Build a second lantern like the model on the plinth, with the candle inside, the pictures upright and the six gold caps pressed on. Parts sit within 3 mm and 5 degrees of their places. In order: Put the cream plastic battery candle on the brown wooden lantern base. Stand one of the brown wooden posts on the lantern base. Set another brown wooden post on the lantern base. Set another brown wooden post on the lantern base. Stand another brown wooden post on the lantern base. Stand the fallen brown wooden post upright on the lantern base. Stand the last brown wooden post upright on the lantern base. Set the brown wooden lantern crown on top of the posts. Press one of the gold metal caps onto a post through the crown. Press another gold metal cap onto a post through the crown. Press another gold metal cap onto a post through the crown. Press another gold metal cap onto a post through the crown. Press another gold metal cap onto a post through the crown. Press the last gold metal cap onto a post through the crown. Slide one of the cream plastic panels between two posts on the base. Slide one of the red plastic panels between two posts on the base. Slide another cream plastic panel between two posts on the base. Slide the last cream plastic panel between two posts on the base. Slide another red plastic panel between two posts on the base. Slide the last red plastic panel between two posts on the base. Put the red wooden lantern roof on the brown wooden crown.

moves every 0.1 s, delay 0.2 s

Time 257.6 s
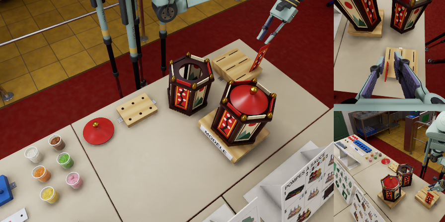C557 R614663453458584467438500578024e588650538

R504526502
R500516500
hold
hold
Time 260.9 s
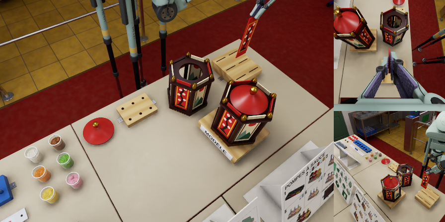C557 R590631449457585470444500583003e581628534

R454476490e498494492
R451480489500500501500e502499488
R449486489e501498490
R448492489e502500489
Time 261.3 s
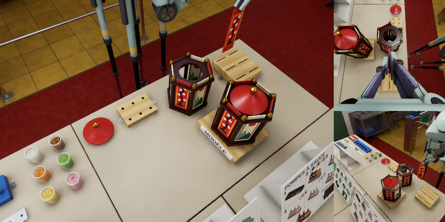C557 R571620444457585470444500583003e578623532

R446496488500500501500e502501487
R448499488e504504483
R447501488e505505477
R448501488e505506473
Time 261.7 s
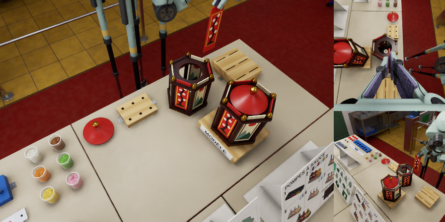C557 R549617440456585471443499582003e579623527

R449503489e502503473
R452506490e502505471
R470513494e505510482
R486519497500500501500
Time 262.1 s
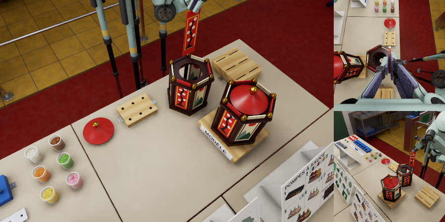C557 R527618435456585471443499582003e580624517

R498515499
hold
hold
hold
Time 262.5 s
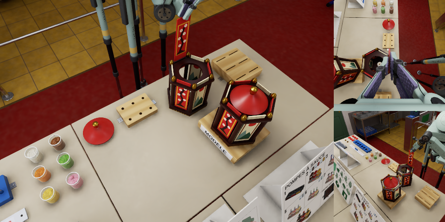C557 R521624433455585471443499582003e582628513

hold
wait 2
R500503500
R500507500
R501508500
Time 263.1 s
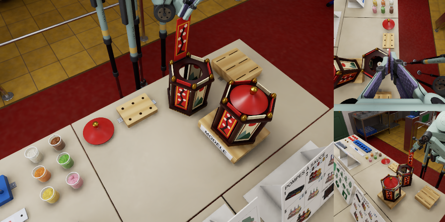C557 R521624433456585471443499582003e582628513

R501507500
R500505500
hold
hold
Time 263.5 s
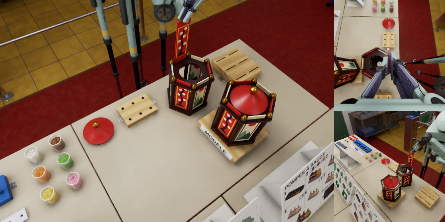C557 R521627433456585471443499582003e583630514

hold
hold
hold
R500499499
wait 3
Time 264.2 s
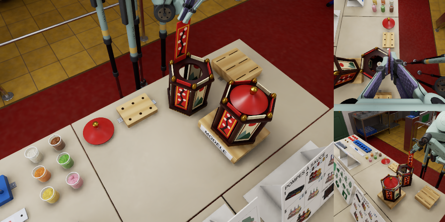C557 R521627433456585471443499582003e583630514

R500511500
R500524500
R500536500
R500541501
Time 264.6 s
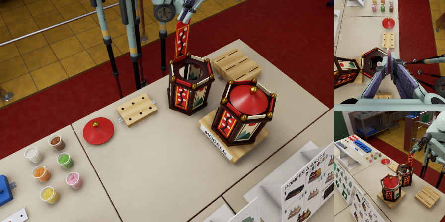C557 R521628433456585471443499582003e584631514

R500545501
R501545501
R501545500
R501543500
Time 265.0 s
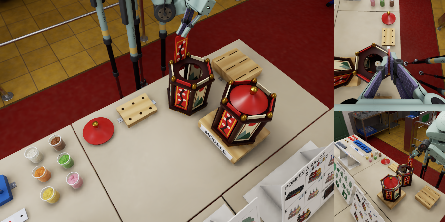C557 R521645433456585471443499582003e588640517

R500537501
R500531501
R500521500
R500515500
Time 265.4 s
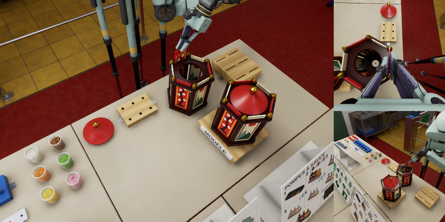C557 R521663433455585471443499582003e591651521

R500507500
hold
hold
R500503500
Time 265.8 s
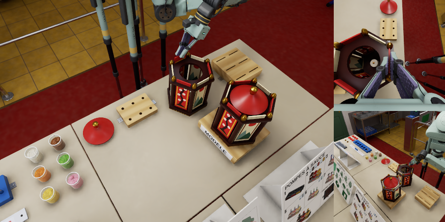C557 R521669433456585471443499582003e591654522

R500506500
R500508500
R500506500
R500504500
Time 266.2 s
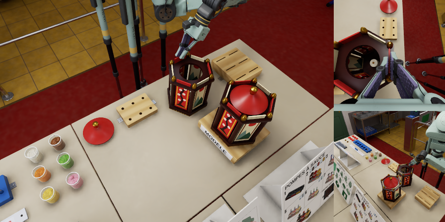C557 R521671433456585471443499582003e592655522

hold
hold
hold
R500498500500500500540
R500497500500500500540
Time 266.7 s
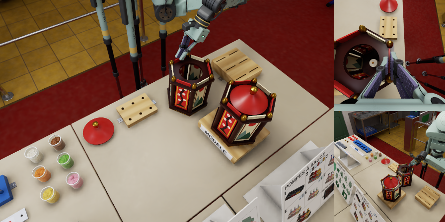C557 R521673433456585471443499582003e592656522

R500498500500500500540
R500499500500500500537
hold
hold
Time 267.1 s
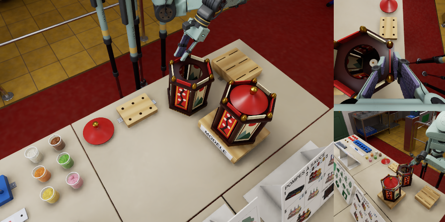C557 R521672433456585471443499582023e592656522

hold
hold
hold
R500488500
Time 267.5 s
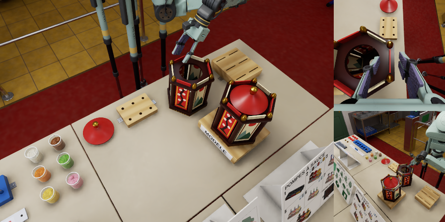C557 R521672433456585471443499582048e592655522

R498476498
R486476490501500498500
R472486481503500496500
R462501473504500494500
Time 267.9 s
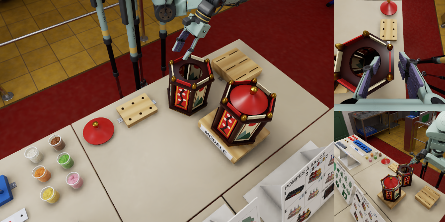C557 R521666433456585471443499582048e591653521

R457512470504500493500
R456517469504500493500e480476444
R456517469504500494500e479495434
R455517468504500494500e475503431
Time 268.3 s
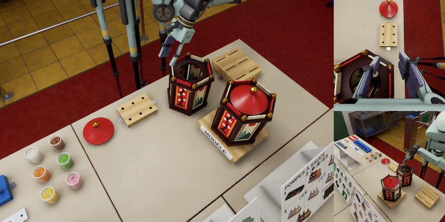C557 R505667422464590476443499582048e586639504

R455518468504500494500e469505432
R456518469503499493500e464503438
R455518469503499493500e459502443
R455518469503500493500e455508445
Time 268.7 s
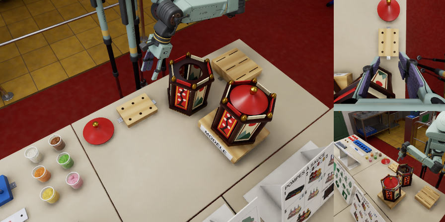C557 R486674409472594483444498583048e575637476

R456518469504500494500e451508450
R456518468504500494500e448504457
R455518468503500493500e444501463
R455518469503500493500
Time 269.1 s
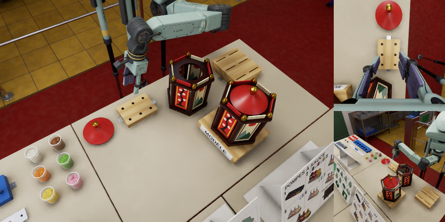C557 R468681396481598489443498582048e556639453

R455518468504499493500
R456518468504499494500
R456518469503500494500
R457520469503500494500
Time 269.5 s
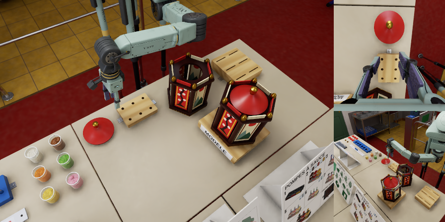C557 R449688383491599495443499582048e531640438

R461522472503500494500
R474526482e452513495
R489526492
R499518497
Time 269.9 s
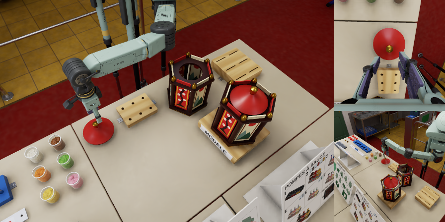C557 R432696371499600501443498582048e501646431

R500508499499500500500
R500502499
hold
hold
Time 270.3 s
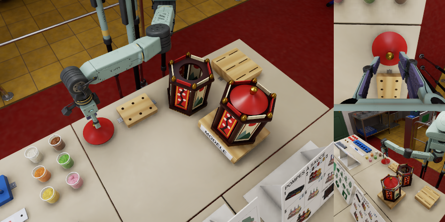C557 R431702370500600500443500582048e497649431

hold
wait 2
R499507500
R498515500
R499519500
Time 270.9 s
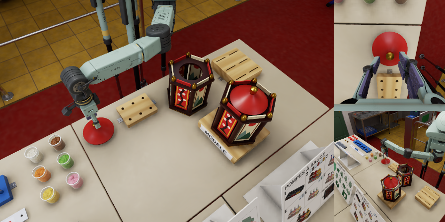C557 R431702369500600500443500582048e497649431

R500517500
R500510500500500500500
hold
R500501500
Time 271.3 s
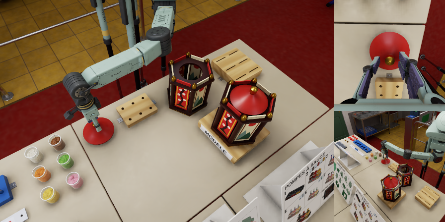C557 R430709370500600500443500582048e497652430

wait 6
R500500500500500500460
R500500500500500500460
R500500500500500500460
R500500500500500500460
